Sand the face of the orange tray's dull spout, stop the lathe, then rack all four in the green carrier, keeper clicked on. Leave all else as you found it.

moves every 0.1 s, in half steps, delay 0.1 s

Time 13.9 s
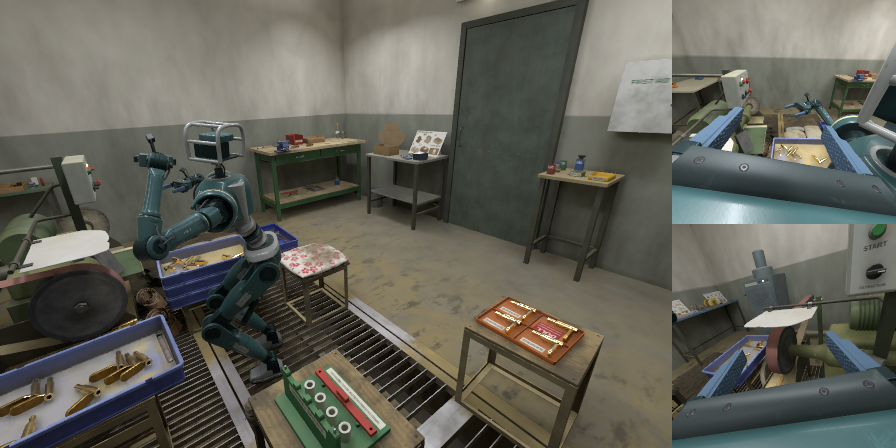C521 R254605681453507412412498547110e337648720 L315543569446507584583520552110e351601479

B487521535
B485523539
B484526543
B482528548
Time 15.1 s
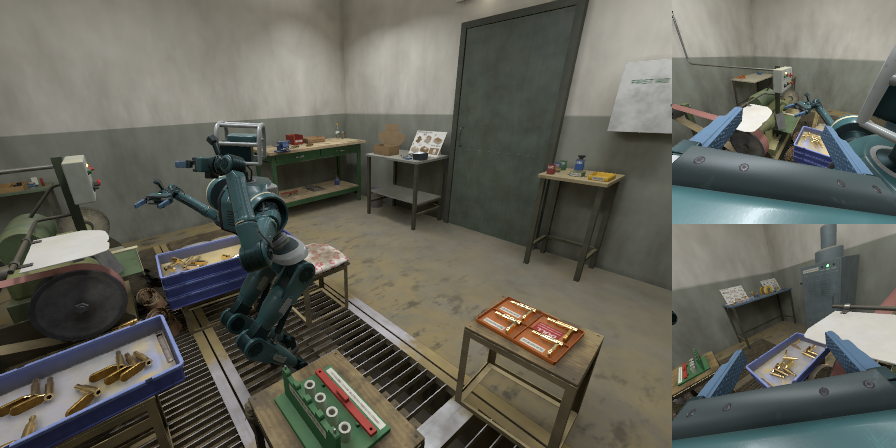C521 R274605600496507400400498504110e331648670 L378543526415507552552520583110e452601461

B475538567
B475538567
B475539566
B475538566
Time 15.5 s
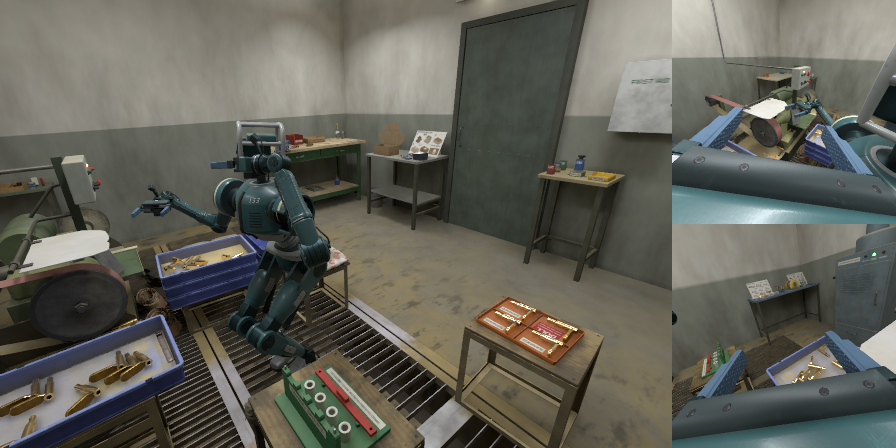C521 R293605569516507402401498483110e336648649 L410543517406507533534520592110e496601468

B475538565
B476537564
B477536562
B478535560
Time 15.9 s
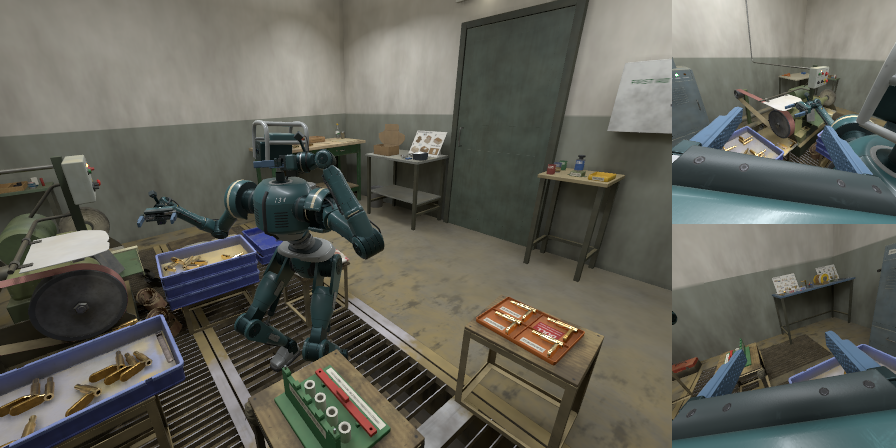C521 R318605543535507407406498465110e344648630 L443543514401507515516520597110e536601483

B479533558
B480532555
B481530552
B482528548
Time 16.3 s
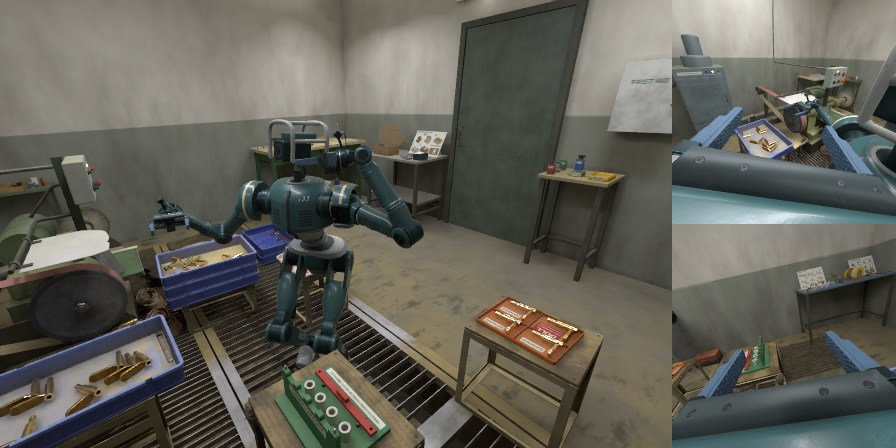C521 R344605524550507414414498449110e354648615 L472543517400507498499520598110e568601502

B483526544
B485524540
B487521536
B489519532
